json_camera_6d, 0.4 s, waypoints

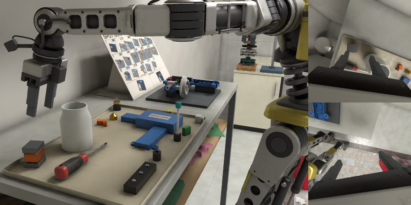R 435 -287 1428, -1 95 31, -4 -31 95, 110. L -276 10 752, -25 91 33, 26 -27 93, 60. Base. Camera 391, 1 -95 -31
{"right": {"position": [0.435, -0.287, 1.428], "rotation": [-0.999, 0.005, -0.040, -0.039, -0.313, 0.949], "gripper": 0.110}, "left": {"position": [-0.276, 0.010, 0.752], "rotation": [-0.935, -0.313, 0.167, 0.255, -0.268, 0.929], "gripper": 0.060}, "base": [0.000, 0.000, 0.000]}

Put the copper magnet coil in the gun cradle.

{"right": {"position": [0.435, -0.287, 1.428], "rotation": [-0.999, 0.005, -0.039, -0.039, -0.313, 0.949], "gripper": 0.110}, "left": {"position": [-0.296, 0.072, 0.743], "rotation": [-0.960, -0.281, 0.014, 0.104, -0.307, 0.946], "gripper": 0.060}, "base": [0.000, 0.000, 0.000]}
